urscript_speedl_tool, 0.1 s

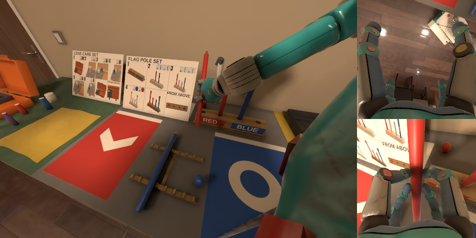R 97 227 441, -23 60 77, 58 72 -38, 25, tips 0 -19 122, 19 0 123, 0 19 122, -19 0 122. L -444 -38 72, 0 100 0, 74 0 67, 126, tips 0 73 123, 73 0 123, 0 -73 123, -73 0 123. Base. Head -42 39. Camera 1234, 0 63 78, 100 0 0

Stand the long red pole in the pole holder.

speedl(in_tool([0.182, -0.058, 0.132, 0.09, 1.06, -0.30]), a=5) # right
rq_move(235) # right
set_thumb([0.000, 0.000, 0.000]) # right
set_index([0.000, 0.000, 0.000]) # right
set_middle([0.000, 0.000, 0.000]) # right
set_ring([0.000, 0.000, 0.000]) # right
speedl(in_tool([0.000, 0.000, 0.000, 0.00, 0.00, 0.00]), a=5) # left
rq_move(0) # left
set_thumb([0.000, 0.000, 0.000]) # left
set_index([0.000, 0.000, 0.000]) # left
set_middle([0.000, 0.000, 0.000]) # left
set_ring([0.000, 0.000, 0.000]) # left
set_base([0.000, 0.000, 0.00])
set_head([0.00, 0.00])
